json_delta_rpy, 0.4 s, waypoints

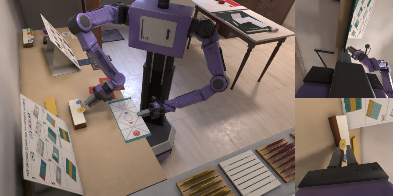R 468 -268 875, 54 -62 -57, 38 -43 82, 20. L 379 6 801, 66 -75 0, 0 0 100, 1. Base. Camera 1204 221 1726, -72 -16 -68, -29 95 8

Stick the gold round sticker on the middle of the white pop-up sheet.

{"right": {"position": {"x": 9.8, "y": -11.7, "z": -28.0}, "rotation": {"roll": 0.0, "pitch": 0.1, "yaw": 0.1}}, "left": {"position": {"x": 0.5, "y": 0.6, "z": 0.2}, "rotation": {"roll": 0.2, "pitch": 0.0, "yaw": 0.0}, "grip": 0.00}}
